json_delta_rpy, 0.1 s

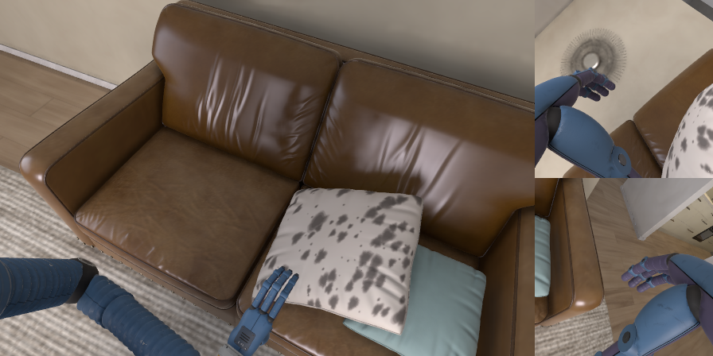R 853 -177 567, 0 0 -100, 100 0 0, 116, tips 15 -27 139, 23 111 142, 6 111 142, -11 111 137. L 570 206 380, 72 51 -48, -39 -27 -88, 116, tips 16 49 123, 23 -135 125, 6 -135 125, -10 -136 120. Camera 423 -38 1213, 23 57 -79, 94 -34 3

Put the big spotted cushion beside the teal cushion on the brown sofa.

{"done": true}
